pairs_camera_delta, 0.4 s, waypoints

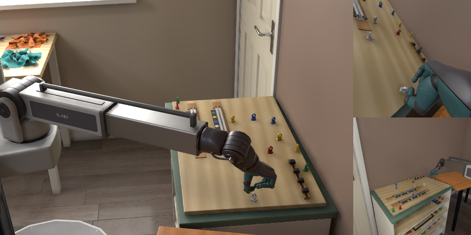R 245 226 1511, -3 89 46, 84 -23 49, 1, tips 17 33 104, 18 62 105, 7 36 86, -9 32 79, -18 32 70. Base. Camera 1793, -3 -87 -50

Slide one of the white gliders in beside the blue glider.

position x=+4 y=+8 z=-9 rotation rx=+0.0 ry=-0.2 rz=-0.7 grip=-1 thumb thumb_x=+0 thumb_y=+0 thumb_z=+0 index index_x=+0 index_y=+0 index_z=+0 middle middle_x=+0 middle_y=+0 middle_z=-1 ring ring_x=+0 ring_y=+0 ring_z=+0 little little_x=+0 little_y=+0 little_z=+1 | base forward=+0 left=+0 turn_left=+0.0
